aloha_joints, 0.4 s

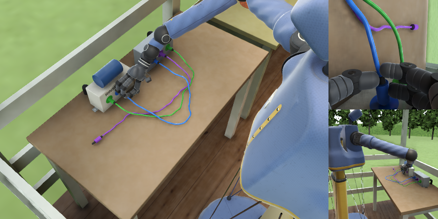R joints 70 58 -97 101 -23 10 67, 794 -186 58, 29 72 -63, 33 54 78, 4, tips 0 -16 159, 15 4 160, -15 17 160. Torso joints 879. Base. Camera 242 642 1274, 22 -55 -81, -93 -37 0
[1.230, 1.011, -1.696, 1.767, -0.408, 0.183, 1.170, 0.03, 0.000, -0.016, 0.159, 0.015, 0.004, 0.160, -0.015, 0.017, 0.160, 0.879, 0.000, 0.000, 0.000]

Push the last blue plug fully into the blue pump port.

[1.232, 1.002, -1.693, 1.742, -0.413, 0.197, 1.168, 0.00, 0.000, 0.000, 0.149, 0.015, -0.007, 0.153, -0.015, 0.003, 0.154, 0.879, 0.000, 0.000, 0.000]
